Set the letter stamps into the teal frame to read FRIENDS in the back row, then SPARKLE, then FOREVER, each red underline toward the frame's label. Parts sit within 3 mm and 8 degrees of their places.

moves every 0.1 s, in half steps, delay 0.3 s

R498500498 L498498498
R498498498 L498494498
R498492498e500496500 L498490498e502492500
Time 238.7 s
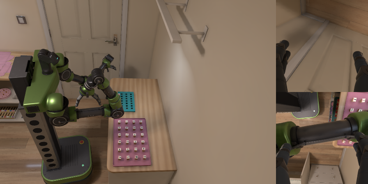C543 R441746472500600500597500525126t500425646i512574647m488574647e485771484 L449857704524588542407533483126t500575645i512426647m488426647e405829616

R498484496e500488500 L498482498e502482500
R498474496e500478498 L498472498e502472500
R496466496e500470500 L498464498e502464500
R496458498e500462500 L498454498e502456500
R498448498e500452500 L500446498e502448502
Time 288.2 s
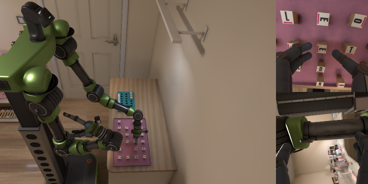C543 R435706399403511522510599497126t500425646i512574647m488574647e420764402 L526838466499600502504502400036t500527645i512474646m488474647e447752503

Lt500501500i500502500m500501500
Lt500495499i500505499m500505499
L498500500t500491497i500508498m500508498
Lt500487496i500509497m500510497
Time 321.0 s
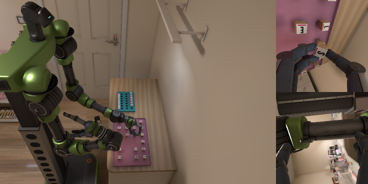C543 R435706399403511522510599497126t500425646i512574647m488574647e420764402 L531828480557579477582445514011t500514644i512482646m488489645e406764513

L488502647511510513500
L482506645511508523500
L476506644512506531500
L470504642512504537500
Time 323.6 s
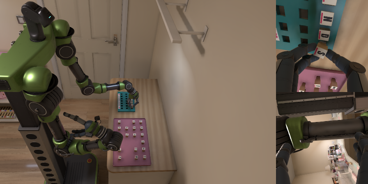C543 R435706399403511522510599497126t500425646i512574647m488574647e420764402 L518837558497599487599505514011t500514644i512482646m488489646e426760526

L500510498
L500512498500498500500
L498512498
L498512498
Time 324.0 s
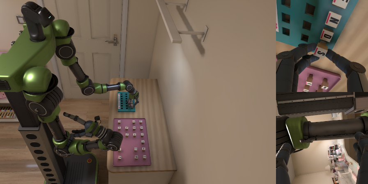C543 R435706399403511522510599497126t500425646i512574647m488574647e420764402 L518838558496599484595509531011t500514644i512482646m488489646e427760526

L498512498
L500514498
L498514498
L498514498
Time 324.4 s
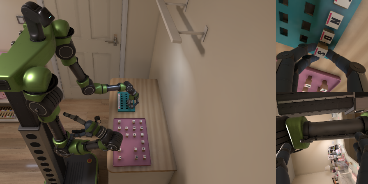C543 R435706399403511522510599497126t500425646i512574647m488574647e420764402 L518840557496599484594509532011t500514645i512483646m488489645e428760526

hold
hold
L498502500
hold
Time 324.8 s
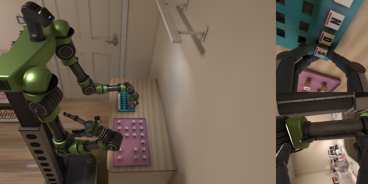C543 R435706399403511522510599497126t500425646i512574647m488574647e420764402 L518842557496599484594509532011t500514645i512483646m488489645e429760527

hold
L498500500t500494498i500511496m500501500
L498498500t500498499i500503499m500501500
L498494500t500501500i500499500m500499500
L496488500t500502500i500498500m500498500
L496466498t500503500i500497500m500496500
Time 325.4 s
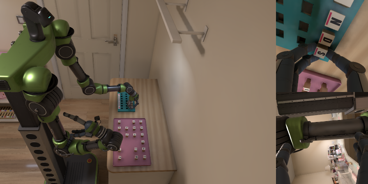C543 R435706399403511522510599497126t500425646i512574647m488574647e420764402 L519843557496599484594509532012t500514645i512482646m488489646e429759527

L496446492502504498500t500505500i500496500m500494500
L497436474504516500500t500514500i500488500m500483500
L493442454504530502500t500517500i500485500m500480500
L493460440504542506500i500489500m500484501
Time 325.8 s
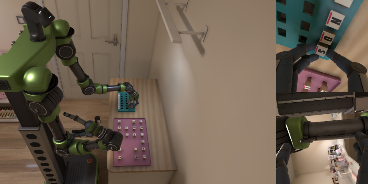C543 R436706399403511522510599497126t500425646i512574647m488574647e420764402 L518840557496599484594509532017t500517645i512479646m488486646e428760526

L494478434504546508500t500508500
L492492432504548508500
L492498432502548508500
L490498432502548508500m500499500
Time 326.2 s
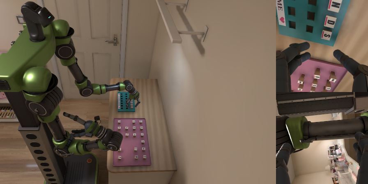C543 R435706399403511522510599497126t500425646i512574647m488574647e420764402 L518832550493599487598509517049t500533645i512466646m488468646e425761524

L492498432500548508500
L492498432500548506500
L492498434500550506500
L492500434500550504500
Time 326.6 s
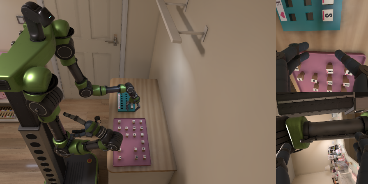C543 R436706399403511522510599497126t500425646i512574647m488574647e420764402 L516831540485599493599514490052t500535645i512466646m488466647e425761522

L492500434500550502500
L490500434500548500500
L490498436500548498500
L490498436500548498500
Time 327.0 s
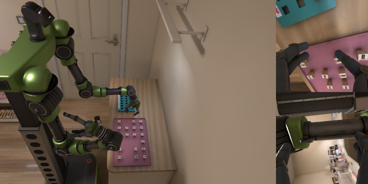C543 R435706399403511522510599497126t500425646i512574647m488574647e420764402 L515831529481598498592517464052t500535645i512466646m488466647e426761520

L490498436498548498500
L490498436498548498500
L490498434496548496500
L490498436496550496500
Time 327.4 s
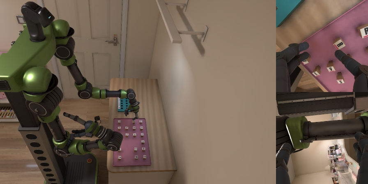C543 R435706399403511522510599497126t500425646i512574647m488574647e420764402 L514831519482598504579517441052t500535645i512466646m488466647e425761518

L490498436496550494500
L490498436496548494500
L490498436494548494500
L488498437494548494500
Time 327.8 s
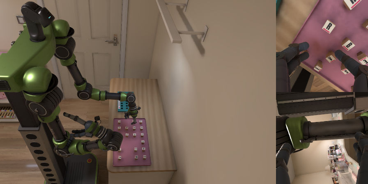C543 R435706399403511522510599497126t500425646i512574647m488574647e420764402 L513831509485599507560515421052t500535645i512466646m488466647e425761516

L488500437494548492500
L488500437492548492500
L488500437492548492500
L488502437490546493500
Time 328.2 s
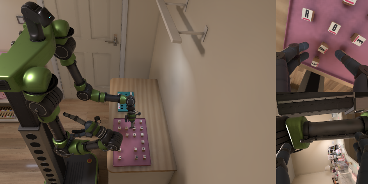C543 R435706399403511522510599497126t500425646i512574647m488574647e420764402 L512831498490599508537511408052t500535645i512466646m488466647e425761514

L489510441489546491500
L489522451492538492500
L492530464494528494500
L495524478
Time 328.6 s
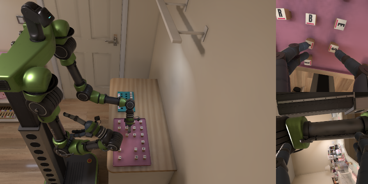C543 R435706399403511522510599497126t500425646i512574647m488574647e420764402 L511832488496600505512505401052t500535645i512466646m488466647e426761512

L495514490
hold
hold
hold
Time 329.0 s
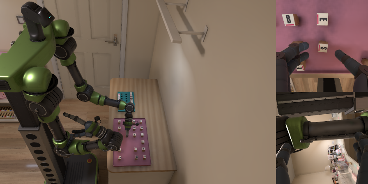C543 R435706399403511522510599497126t500425646i512574647m488574647e420764402 L510836482500600502496502400052t500535645i512466646m488466647e427761511

L498512500t500496500i500504500m500504500
L500524500500502498500t500488500i500512500m500512500
L500532500m500512500
L498530502t500489500i500512500m500512500
L498522502t500489500i500512500m500512500
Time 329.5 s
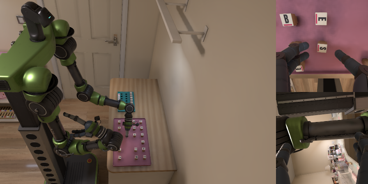C543 R435706399403511522510599497126t500425646i512574647m488574647e420764402 L509837482500600502496502400052t500535645i512466646m488466647e427761511

Lt500498500i500502500m500502500
L498506500t500494498i500505498m500506498
Lt500499500i500501500m500502500
Lt500494499i500506499m500506499
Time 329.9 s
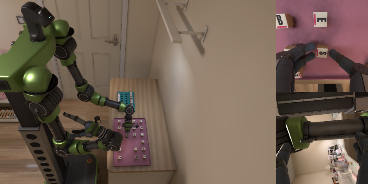C543 R436706399403511522510599497126t500425646i512574647m488574647e420764402 L510842482500600502495502400024t500521645i512480647m488480647e428760511

L498498500t500490497i500509498m500509498
L498496500t500488495i500510496m500511496
L498488500m500510496
L498466502t500488496i500510497
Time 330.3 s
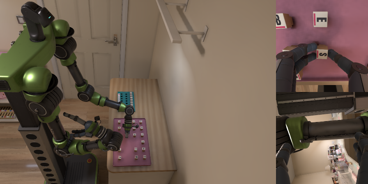C543 R435706399403511522510599497126t500425646i512574647m488574647e420764402 L510842482501600502495502400019t500519645i512482646m488483647e429760511

L498444508500496500500
L500430536500486502500
L504428568502472502500
L505446596502460502500
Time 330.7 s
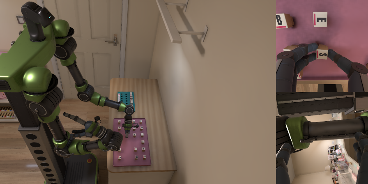C543 R436706399403511522510599497126t500425646i512574647m488574647e420764402 L510841482501600502495502400017t500517644i512483646m488484646e428761511

L506468612504454502500
L505488620504450502500
L503496624504450502500
L501498624504450502500
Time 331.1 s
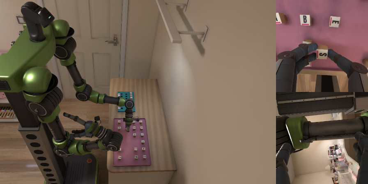C543 R435706399403511522510599497126t500425646i512574647m488574647e420764402 L510830490500600502507502400017t500517645i512483646m488484646e424762513

L501498626504450502500
L499500626504450502500
L497500626504448502500
L495500626504448500500
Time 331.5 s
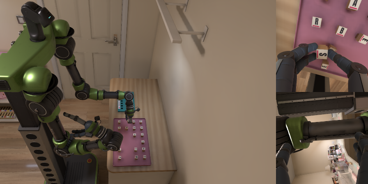C543 R435706399403511522510599497126t500425646i512574647m488574647e420764402 L511829510498600503534504406017t500517645i512483646m488484646e421762516

L493498627504448500500
L491498627502450500500
L491498627502450500500
L489498627502450500500
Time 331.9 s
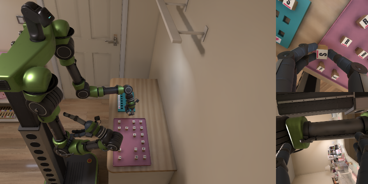C543 R435706399403511522510599497126t500425646i512574647m488574647e420764402 L511829530496600504559506420017t500517645i512483646m488484646e420762520

L489498627502450500500
L485498627502450500500
L483498627502450498500
L483498629502450498500
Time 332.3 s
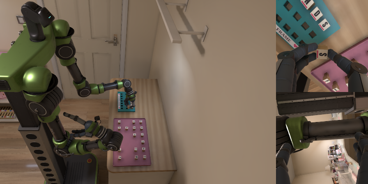C543 R435706399403511522510599497126t500425646i512574647m488574647e420764402 L510829550494600503579506440017t500517645i512483646m488484646e421762523

L479500627502450498500
L479498627502448496500
L477500625502448496500
L477512625502450496500
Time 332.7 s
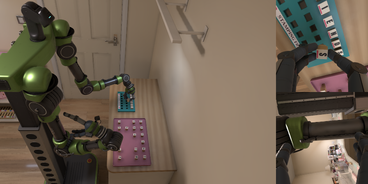C543 R435706399403511522510599497126t500425646i512574647m488574647e420764402 L508829571494600502593506464017t500517645i512483646m488484646e423761529

L475526618502454496500
L481542587502466498500
L487550551502478500500
L493538522
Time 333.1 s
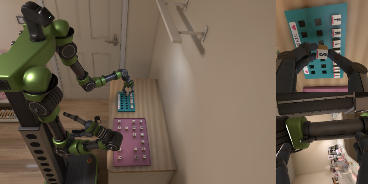C543 R435706399403511522510599497126t500425646i512574647m488574647e420764402 L505829591496600500600504492017t500517645i512483646m488484646e426759536

L496520508
hold
hold
hold
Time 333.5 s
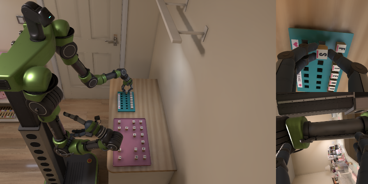C543 R435706399403511522510599497126t500425646i512574647m488574647e420764402 L503837603496600500600504508017t500517645i512483646m488484646e429756542

hold
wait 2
L498498496
hold
hold
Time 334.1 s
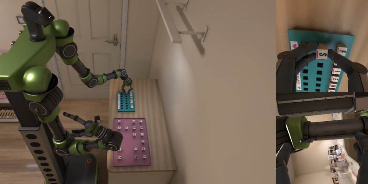C543 R435706399403511522510599497126t500425646i512574647m488574647e420764402 L503838603496600500600504508017t500517645i512483646m488484646e429756542

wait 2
L498500498500504500500
L496502498498508498500
L496506498498510498500
L496510498
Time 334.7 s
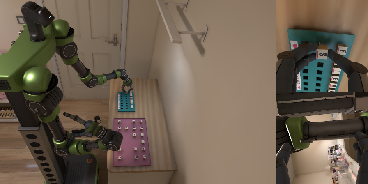C543 R435706399403511522510599497126t500425646i512574647m488574647e420764402 L502838603496600500600504508017t500517645i512483646m488484646e429756542

L498512498
L498512500
L498512500
L498514498
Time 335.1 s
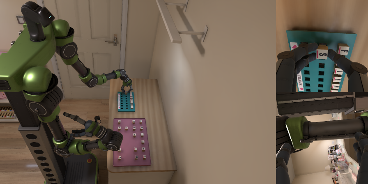C543 R435706399403511522510599497126t500425646i512574647m488574647e420764402 L502839603497600500600503504017t500517645i512483646m488484646e429756543

L498514498
L498514498
L498510498
Lt500489496i500511496
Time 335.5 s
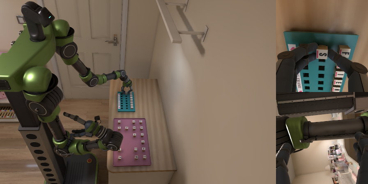C543 R435706399403511522510599497126t500425646i512574647m488574647e420764402 L502841603497600500600503503017t500517645i512483646m488484646e430755544

hold
hold
Li500510496m500509497
Lt500495499i500505499m500504499
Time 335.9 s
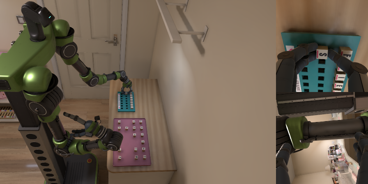C543 R435706399403511522510599497126t500425646i512574647m488574647e420764402 L502843603497600500600503503017t500518645i512483646m488484646e431755544

L498496498t500501500i500499500m500499500
L498492498t500502500i500498500m500498500
L498486498t500503500i500497500m500497500
L498468496502500498500t500503500i500496500m500496500
L501450490504502496500t500508500i500491500m500491500
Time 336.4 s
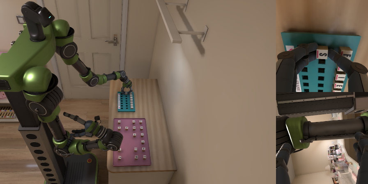C543 R435706399403511522510599497126t500425646i512574647m488574647e420764402 L502843603497600500600503503018t500518645i512483647m488483647e430755544

L512440469507504484500t500514500i500485500m500485500
L523442443510508471500
L531458416512510459500m500491500
L536474400512510455500t500504500
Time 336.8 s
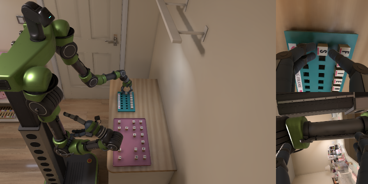C543 R436706399403511522510599497126t500425646i512574647m488574647e420764402 L502839602498600500600502503027t500523645i512478647m488479647e429756542

L538486386511506453500
L539494378509502451500
L539498368506500456500
L534500364502498458500
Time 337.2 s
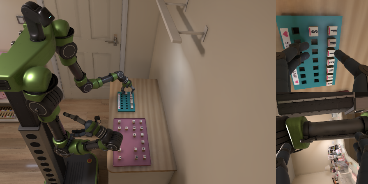C543 R435706399403511522510599497126t500425646i512574647m488574647e420764402 L507832592516599506599484498051t500535645i512466647m488466647e419761531

L530500362498496464500
L526500360496496470500
L522496359495498476500
L518492359495500478500
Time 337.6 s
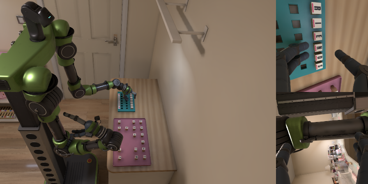C543 R435706399403511522510599497126t500425646i512574647m488574647e420764402 L515831571540591510592460496053t500536645i512465647m488466647e408764519

L512492357493500482500
L508492357491500486500
L504492358491502490500
L500492358492502494500
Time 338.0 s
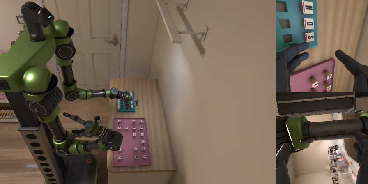C543 R435706399403511522510599497126t500425646i512574647m488574647e420764402 L520831549553584509585447498053t500536645i512465647m488466647e400764514

L496494358492504498500
L494496356490504499500
L492498356490504501500
L488498356490504503500
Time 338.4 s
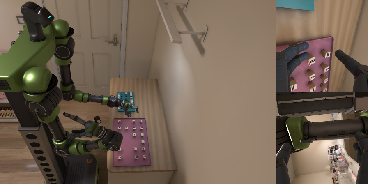C543 R435706399403511522510599497126t500425646i512574647m488574647e420764402 L521829526558581506581442500053t500536645i512465647m488466647e394764514

L484502357490502507500
L478506359491502513500
L474510359493502516500
L470510359493502522500
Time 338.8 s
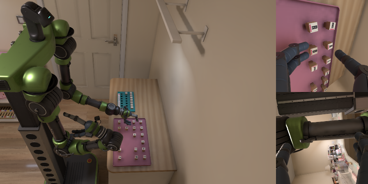C543 R435706399403511522510599497126t500425646i512574647m488574647e420764402 L520829503558581501581442502053t500536645i512465647m488466647e394764516

L464508360493500526500
L462502360496498528500
L456500362496498534500
L452498364498500538500
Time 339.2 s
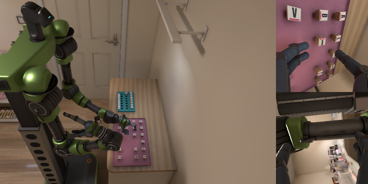C543 R435706399403511522510599497126t500425646i512574647m488574647e420764402 L517831480552586497586448504053t500536645i512465647m488466647e399764516

L449498369500504544500
L449498375505506546500
L449504385507510548500
L452510397509512548500
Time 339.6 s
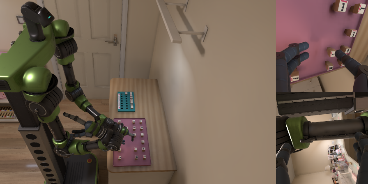C543 R435706399403511522510599497126t500425646i512574647m488574647e420764402 L510831457536593496593464506053t500536645i512465647m488466647e408764510

L459520420506512540500
L471524444506510530500
L480520469
L491510486500504508500
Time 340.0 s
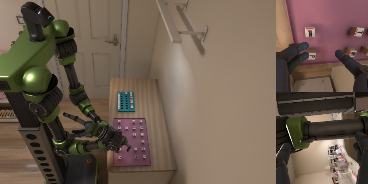C543 R435706399403511522510599497126t500425646i512574647m488574647e420764402 L502832438512599498599488501053t500536645i512465647m488466647e418761499

hold
hold
hold
hold
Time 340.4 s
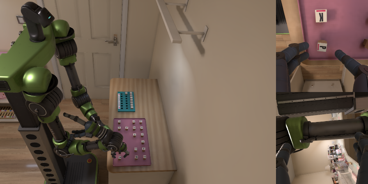C543 R436706399403511522510599497126t500425646i512574647m488574647e420764402 L498836431499600501600501496053t500536645i512465647m488466647e423759492

hold
L498500502
L498500504
hold
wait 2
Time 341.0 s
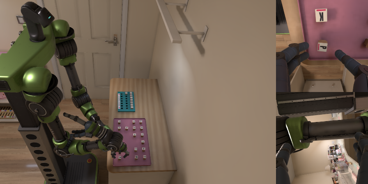C543 R436706399403511522510599497126t500425646i512574647m488574647e420764402 L498836431498600500600502496053t500536645i512465647m488466647e424759492

L498512502t500496500i500504500m500504500
L498524504t500488500i500512500m500512500
L498532504i500512500m500512500
L498530504t500488500i500512500m500512500
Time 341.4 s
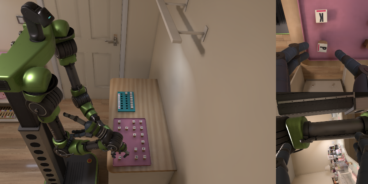C543 R435706399403511522510599497126t500425646i512574647m488574647e420764402 L498836431498600500600502496053t500536645i512465647m488466647e424759492

L498522502t500488500i500512500m500512500
L498514502t500498499i500502499m500503499
Lt500494498i500506498m500506498
Lt500498499i500502499m500502499
